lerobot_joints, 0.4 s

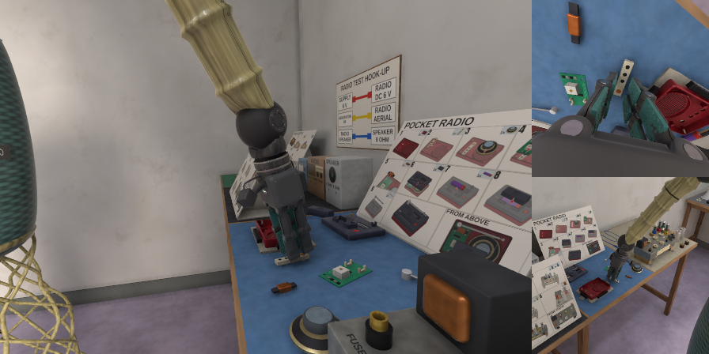R joints 131 -7 21 103 -33 -17 21, 751 43 38, 21 12 -97, -46 89 0, 21. Torso joints 603. Camera 755 -439 239, -11 98 -15, 99 10 -5
{"j1.pos": 130.6, "j2.pos": -6.8, "j3.pos": 21.2, "j4.pos": 103.1, "j5.pos": -33.3, "j6.pos": -16.8, "j7.pos": 21.3, "grip.pos": 19, "t1.pos": 602.9}

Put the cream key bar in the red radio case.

{"j1.pos": 130.0, "j2.pos": -7.3, "j3.pos": 20.7, "j4.pos": 103.0, "j5.pos": -33.3, "j6.pos": -15.9, "j7.pos": 21.4, "grip.pos": 19, "t1.pos": 603.0}
